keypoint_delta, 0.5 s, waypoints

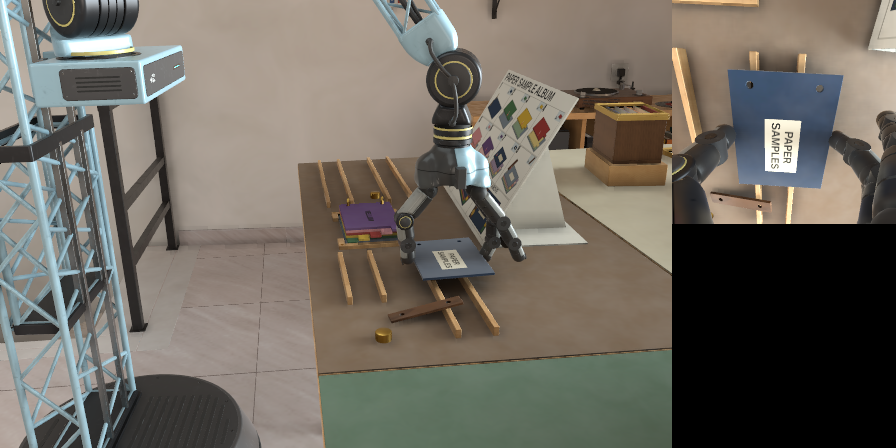R 171 405 985, -1 100 -2, 100 1 7, 105, tips 0 -67 176, 30 107 170, 0 61 178, -30 106 171. Camera 448, -1 34 94, 100 3 0

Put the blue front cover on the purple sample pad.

R500487500515501501485501498t500516501i500488506m500476499r500492505
